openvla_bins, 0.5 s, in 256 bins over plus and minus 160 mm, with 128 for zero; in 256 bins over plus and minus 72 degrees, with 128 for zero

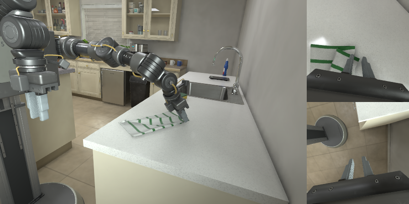R -314 35 473, -6 95 31, 94 16 -31, 25. L 135 69 766, 43 73 52, 40 36 -84, 24. Camera 336, 6 -95 -32

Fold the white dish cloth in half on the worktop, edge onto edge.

128 128 128 128 128 128 57 127 137 131 128 128 128 56
